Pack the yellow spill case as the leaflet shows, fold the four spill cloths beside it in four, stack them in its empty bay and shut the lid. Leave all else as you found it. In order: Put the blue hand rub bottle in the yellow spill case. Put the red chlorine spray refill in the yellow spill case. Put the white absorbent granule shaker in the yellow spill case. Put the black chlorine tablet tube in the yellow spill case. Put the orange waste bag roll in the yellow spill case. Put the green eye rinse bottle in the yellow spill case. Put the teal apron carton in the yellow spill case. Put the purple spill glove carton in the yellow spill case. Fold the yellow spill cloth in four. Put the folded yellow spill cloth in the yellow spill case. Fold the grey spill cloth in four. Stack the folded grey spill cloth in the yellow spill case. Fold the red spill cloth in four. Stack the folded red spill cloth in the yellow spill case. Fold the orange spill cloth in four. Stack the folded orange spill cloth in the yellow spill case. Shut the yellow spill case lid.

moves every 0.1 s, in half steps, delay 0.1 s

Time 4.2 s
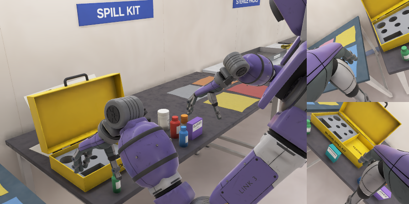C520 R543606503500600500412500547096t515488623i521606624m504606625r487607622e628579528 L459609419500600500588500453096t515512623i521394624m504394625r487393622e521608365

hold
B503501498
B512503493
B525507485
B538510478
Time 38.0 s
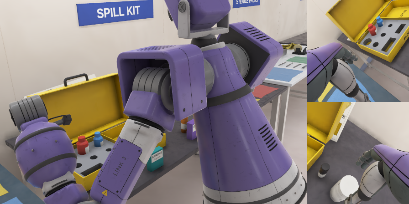C520 R506625588500600500432500574081t515499625i524594626m507594625r490540566e591584540 L419608430501600500538500407096t515512623i521394624m504394625r487393622e465605364

R504538503
R500536500
R500534500
R500534500
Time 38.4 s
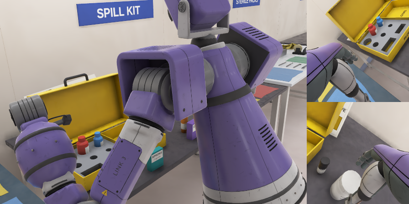C520 R507632589500600500433500574081t515499625i524594626m507594625r490540566e591587538 L419608430501600500538500407096t515512623i521394624m504394625r487393622e465605364

R500528500
R500520500
R500512500
hold
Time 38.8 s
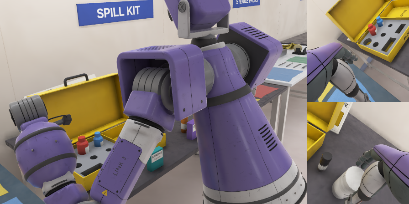C520 R507638589500600500433500574081t515499625i524594626m507594625r490540566e591589537 L419608430500600500538500407096t515512623i521394624m504394625r487393622e465605364

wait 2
Rt500504500i500497500m500495500
hold
Rt500504500i500497500m500495500
Rt500504500i500497500m500495500
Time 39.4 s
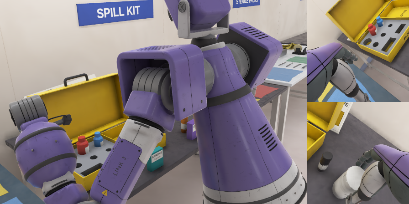C520 R507638589500600500433500574075t515502625i524592626m507591625r490540566e591589537 L419608430500600500538500407096t515512623i521394624m504394625r487393622e465605364

Ri500497500m500495500
Rt500504500i500496500m500495500
Rt500504500m500495500
Ri500496500m500495500
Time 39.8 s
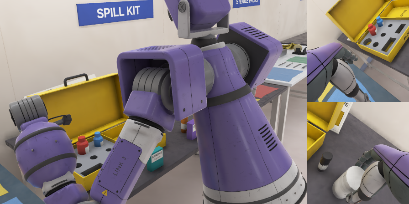C520 R507638589500600500433500574066t515506625i524588626m506585625r490540566e591589537 L419608430500600500538500407096t515512623i521394624m504394625r487393622e465605364

Rt500504500i500496500m500495500
Ri500496500m500495500
Rt500504500i500496500m500499500
Rt500504500i500495500m500501500
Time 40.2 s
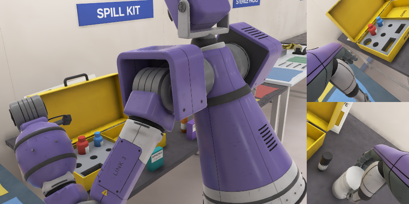C520 R507638589500600500433500574056t515510625i524583626m506579625r490540566e591589537 L419608430500600500538500407096t515512623i521394624m504394625r487393622e465605364

Rt500499500i500495500
Ri500495500
Rt500506499i500497499m500497499
Rt501515499i499496499m500493499r500500497
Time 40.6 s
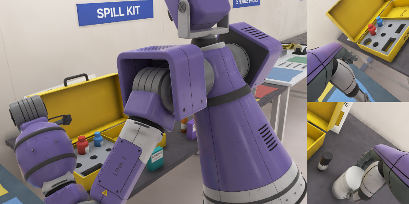C520 R507638589500600500433500574055t515510625i524579626m506580625r490540566e591589537 L419608430500600500538500407096t515512623i521394624m504394625r487393622e465605364

Rt501520497i499494499m500491498
Rt501518498i499492499r500500497
Rt501518497i499490499m500491498r500500497
Rt501518498
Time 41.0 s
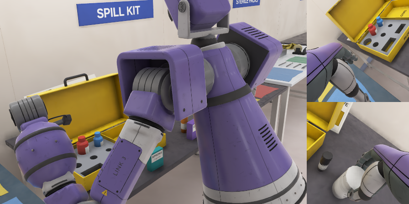C520 R507638589500600500433500574050t515513624i524579625m506578625r490540563e591589537 L419608430500600500538500407096t515512623i521394624m504394625r487393622e465605364

Rr500500497
hold
Rr500501497
R500492500
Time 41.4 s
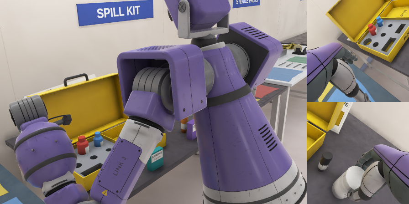C520 R507638589500600500433500574050t515513624i524579625m506577625r490540559e591589537 L419608430500600500538500407096t515512623i521394624m504394625r487393622e465605364

R500480500
R500460500t502518497r500501499
R500442500
R500430500
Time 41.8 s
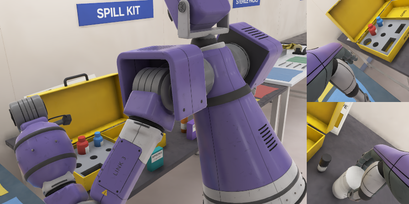C520 R507634589500600500433500574050t515513624i524579625m506577625r490541557e591588538 L419608430501600500538500407096t515512623i521394624m504394625r487393622e465605364

R500426500r500501499
R491434491
R479444474500498500500e490482511
R463462455498494501500
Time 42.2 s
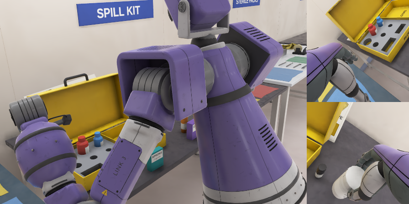C520 R507619588500600500433500574050t515513624i524579625m506577625r490543556e591583540 L419608430500600500538500407096t515512623i521394624m504394625r487393622e465605364

R450480435498492501500
R440496424500492500500
R436498422500492500500
R437498423500492500500
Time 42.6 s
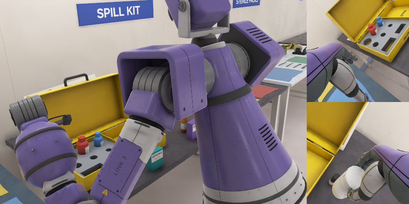C520 R497615576500600500430500571050t515513624i524579625m506577625r490543556e585585541 L419608430501600500538500407096t515512623i521394624m504394625r487393622e465605364

R437498423500492500500
R439500423500492500500
R439500423500492500500
R439500423498492501500
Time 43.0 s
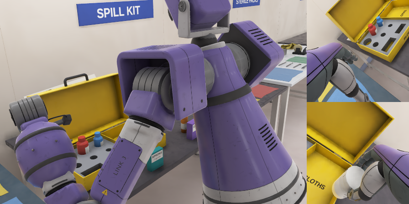C520 R484614560500600500426500567050t515513624i524579625m506577625r490543556e574590540 L419608430500600500538500407096t515512623i521394624m504394625r487393622e465605364

R436498422498492501500
R439498423500492500500
R440498424500492500500e431510486
R439500423500492500500
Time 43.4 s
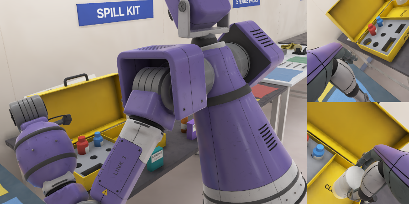C520 R471615544500600500422500563050t515513624i524579625m506577625r490543556e560595537 L419608430500600500538500407096t515512623i521394624m504394625r487393622e465605364

R437500423500492500500
R436498422500490500500
R440498424500492500500
R439498423498492501500
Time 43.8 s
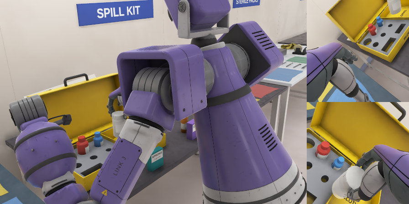C520 R458615528500600500418500558050t515513624i524579625m506577625r490543556e545596532 L419608430500600500538500407096t515512623i521394624m504394625r487393622e465605364

R439500423498492501500
R440500424501492502500e436492464
R440498424501492502500
R437498428500492500500
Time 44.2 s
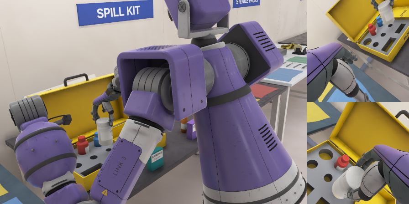C520 R445615511500600500415500553050t515513624i524579625m506577625r490543556e530596524 L419608430500600500538500407096t515512623i521394624m504394625r487393622e465605364

R431500429500492500500
R422502448500492500500
R416506476499492503500e443460474
R416508504499494503500e451442494
